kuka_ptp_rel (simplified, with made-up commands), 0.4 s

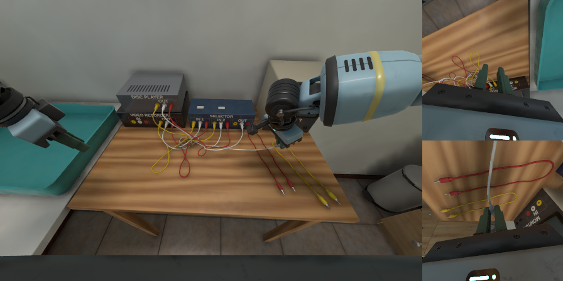R joints 143 32 -125 106 -91 82 -40, 517 -245 104, 12 -38 -92, 95 33 -1, 10. L joints 127 77 -81 124 98 -89 13, 431 337 204, 20 -15 -97, 57 82 0, 21. Torso joints 381. Base. Head 0 49. Camera 202 0 481, 66 0 -75, 0 -100 0

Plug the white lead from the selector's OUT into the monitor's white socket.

R: PTP_REL {A1 -1.13, A2 17.33, A3 0.14, A4 2.68, A5 -13.68, A6 -13.05, A7 -45.02}
R: GRIP(0.0)
L: PTP_REL {A1 -0.10, A2 0.10, A3 -0.06, A4 -0.03, A5 -0.04, A6 0.11, A7 -0.13}
